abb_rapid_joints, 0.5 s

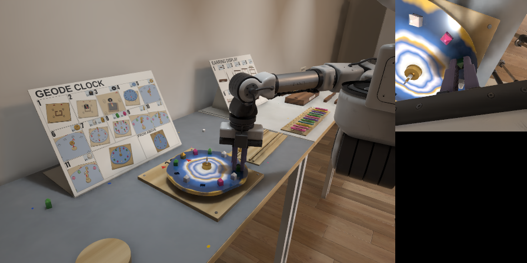R joints 75 100 -83 142 -79 87 -65, 540 -18 60, 1 -1 -100, -74 -67 0, 11. Torso joints 603. Base. Camera 127 479 426, 71 -59 -38, -64 -77 1
MoveAbsJ [75.1,99.9,-83.2,141.7,-79.2,86.9,-65.1], vmax, fine, tool0;
g_MoveTo 10.7;
Set_torso [602.6];
Set_base [0.0,0.0,0.0];

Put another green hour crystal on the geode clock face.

MoveAbsJ [75.0,99.7,-83.7,141.7,-79.7,86.7,-65.0], vmax, fine, tool0;
g_MoveTo 21.7;
Set_base [0.1,-0.2,0.0];
